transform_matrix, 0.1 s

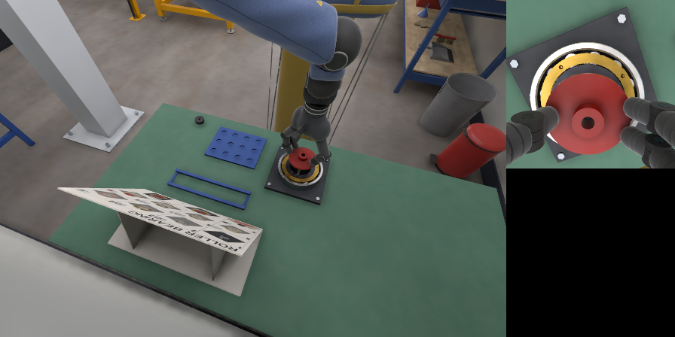R 578 -70 116, 0 0 -100, -62 -78 0, 59, tips 0 -41 177, 15 40 178, -15 40 178. Base. Camera 1048 -172 707, -56 -6 -83, -11 99 0
matrix: 0.784 -0.620 -0.003 0.578 -0.620 -0.784 0.002 -0.070 -0.004 0.001 -1.000 0.116; gripper: 0.059; thumb: 0.000 -0.041 0.177; index: 0.015 0.040 0.178; middle: -0.015 0.040 0.178
base: 0.000 0.000 0.000

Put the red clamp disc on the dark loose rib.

matrix: 0.785 -0.620 -0.006 0.579 -0.620 -0.785 0.001 -0.070 -0.006 0.003 -1.000 0.114; gripper: 0.044; thumb: 0.000 -0.017 0.170; index: 0.015 0.021 0.174; middle: -0.015 0.021 0.174
